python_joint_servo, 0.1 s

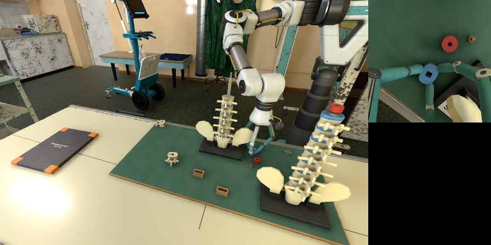R joints 82 56 -109 82 -92 62 -77, 528 -333 750, 0 0 -100, 25 -97 0, 31, tips 0 -20 199, 19 11 199, -20 12 199. Torso joints 372. Base. Camera 1191 -405 1253, -80 -30 -52, -34 94 -1
arm.servo_j([1.431, 0.977, -1.907, 1.432, -1.609, 1.090, -1.342])
arm.gripper.move(0.031)
arm.move_thumb(0.000, -0.020, 0.199)
arm.move_index(0.019, 0.011, 0.199)
arm.move_middle(-0.020, 0.012, 0.199)
torso.move(0.372)
base.move(0.000, 0.000, 0.000)

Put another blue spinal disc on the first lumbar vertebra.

arm.servo_j([1.446, 0.982, -1.904, 1.450, -1.610, 1.107, -1.331])
arm.gripper.move(0.016)
arm.move_thumb(0.000, -0.008, 0.196)
arm.move_index(0.006, 0.003, 0.195)
arm.move_middle(-0.006, 0.003, 0.194)
